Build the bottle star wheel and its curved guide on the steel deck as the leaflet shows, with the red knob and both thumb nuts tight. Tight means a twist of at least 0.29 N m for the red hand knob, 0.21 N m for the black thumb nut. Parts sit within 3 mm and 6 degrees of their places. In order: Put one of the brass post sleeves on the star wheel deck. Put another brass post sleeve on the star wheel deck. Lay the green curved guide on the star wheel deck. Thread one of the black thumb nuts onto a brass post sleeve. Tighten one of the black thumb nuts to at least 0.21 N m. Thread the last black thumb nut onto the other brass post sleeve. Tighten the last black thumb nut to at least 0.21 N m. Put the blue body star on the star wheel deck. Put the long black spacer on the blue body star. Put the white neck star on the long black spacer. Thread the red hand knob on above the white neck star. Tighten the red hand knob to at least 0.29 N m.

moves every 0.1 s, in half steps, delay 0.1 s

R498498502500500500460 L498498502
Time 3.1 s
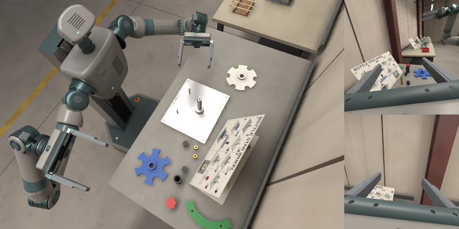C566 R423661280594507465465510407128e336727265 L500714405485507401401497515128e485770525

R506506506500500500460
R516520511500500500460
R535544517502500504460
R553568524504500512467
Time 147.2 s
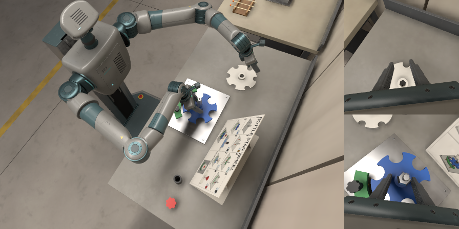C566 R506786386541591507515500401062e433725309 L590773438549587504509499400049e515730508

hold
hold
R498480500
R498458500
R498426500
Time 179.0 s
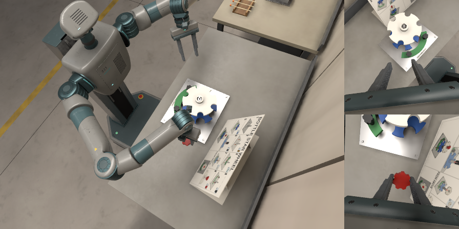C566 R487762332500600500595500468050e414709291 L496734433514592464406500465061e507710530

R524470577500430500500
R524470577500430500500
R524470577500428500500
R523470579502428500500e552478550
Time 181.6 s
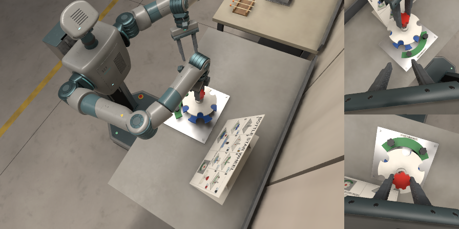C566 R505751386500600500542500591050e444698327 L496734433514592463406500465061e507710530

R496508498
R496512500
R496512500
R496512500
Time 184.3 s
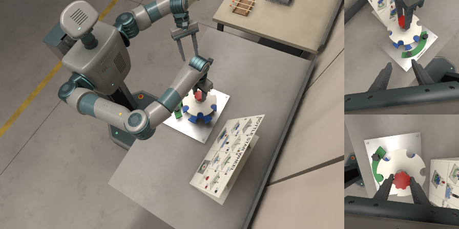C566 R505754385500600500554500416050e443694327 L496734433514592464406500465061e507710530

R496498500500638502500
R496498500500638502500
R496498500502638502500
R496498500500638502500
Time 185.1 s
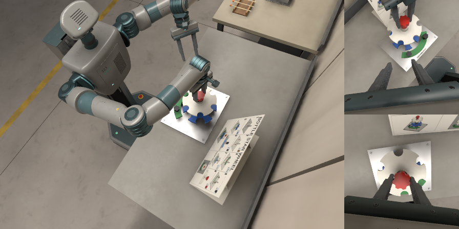C566 R505755385500600500415500447050e442687328 L496734433514592464406500465061e507710530

R498498500500638502500
R498498500500638502500e496468514
R498498500500634502500
R498498500500608502500
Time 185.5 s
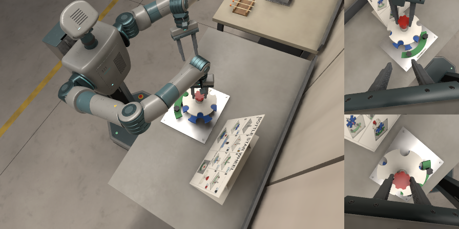C566 R505755385500600500402500522050e441681330 L496734433514592464406500465061e507710530

R496498500500576502500
R496498500500554502500
R496498502500542502500e497468522
R496498502500538502500e486418552
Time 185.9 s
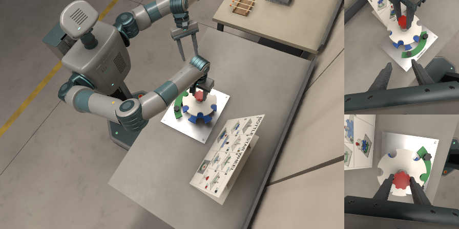C566 R505755385500600501418500557050e440678331 L496734433514592464406500465061e507710530

R496498502500538502500e477388579
R496498502500538502500e477386595
R496498500500536502500e481410593
R496498500498532502513e487434582
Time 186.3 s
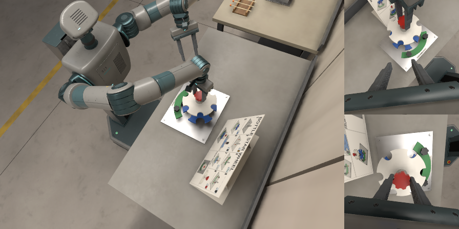C566 R505755385500600501432499573050e435659344 L496734433514592464406500465061e507710530

R498498500498522500500
Re499484532
R498498496500504500500
R496496496500498500500
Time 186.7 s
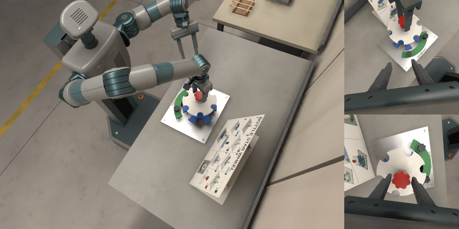C566 R505755386500600500439500580063e434654351 L496734434514592463406500465061e507710530

R496498498500464500500
R496498500500418500500
R496498500500382500500
R498498498500364500500
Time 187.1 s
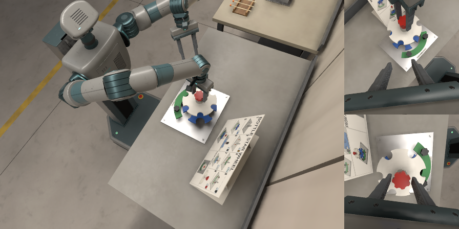C566 R505755386500600500415500553063e435657347 L496734433514592463406500465061e507710530

R498498498502360500500
R498498498502358500500
R496498500502358500500
R496498500500356498500
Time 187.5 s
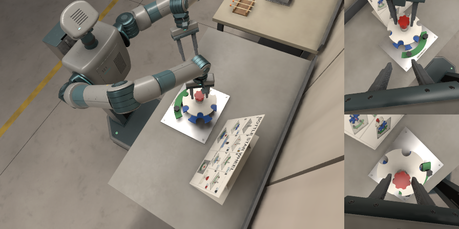C566 R505754385499600501403499476063e437664339 L496734433514592463406500465061e507710530

R496498500500356498500e513542472
R498500500500356498500
R498498498500358500500
R496500498500358500500
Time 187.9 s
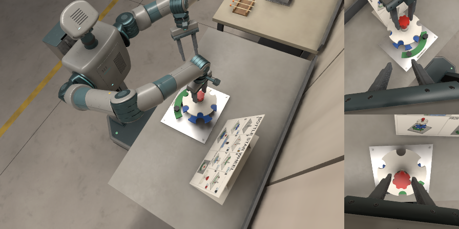C566 R505754386500600500451500413063e438671335 L496734433514592463406500465061e507710530

R498498500502358500500
R498498500502356500500
R496498500502356500500e510540486
R496498498500356498500
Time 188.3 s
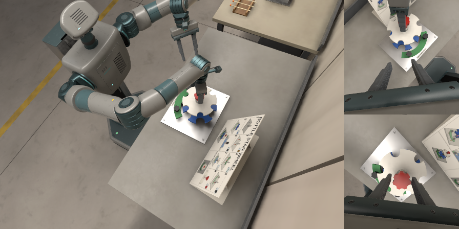C566 R505755386499600500530501405063e440678331 L496734433514592464406500465061e507710530

R496498500500356498500
R496500500500356500500
R498500500500358500500
R498498498502358500500e508532494
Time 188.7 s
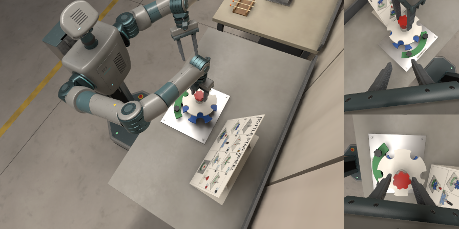C566 R505755386500600500590500457063e441683329 L496734433514592463406500465061e507710530

R498498498502358500500
R496498498500356500500
R496498500500356500500
R496498500500356500500
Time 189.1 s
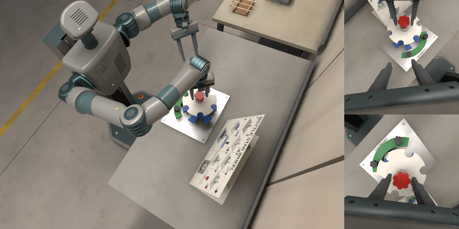C566 R505754385500600500593500537063e442688328 L496734433514592464406500465061e507710530

R498498500500356500500
R498498500500360500500e506522500
R496498498500386500500
R496498500500422500476
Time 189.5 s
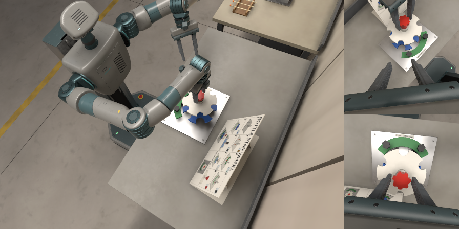C566 R505755386499600500541500591063e443692328 L496734433514592464406500465061e507710530

R496498500500458500500
R498498500500480500500
hold
hold
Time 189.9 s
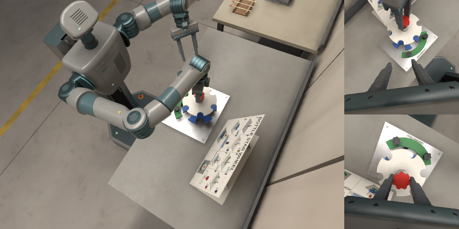C566 R505754385499600500522500597050e443692328 L496734433514592464406500465061e507710530

hold
hold
R498498500500546500500
R498498500500590500500
R498498500500626500500
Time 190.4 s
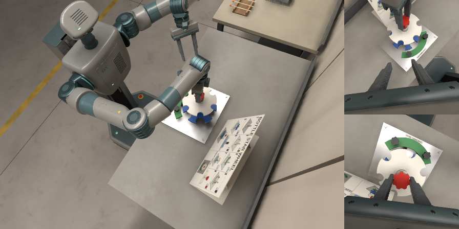C566 R505755385499600500541500591050e443692328 L496734433514592464406500465061e507710530

R498498500500638500500
R498500500500642500500e496474506
R498500500500644500500
R498500500498644500500
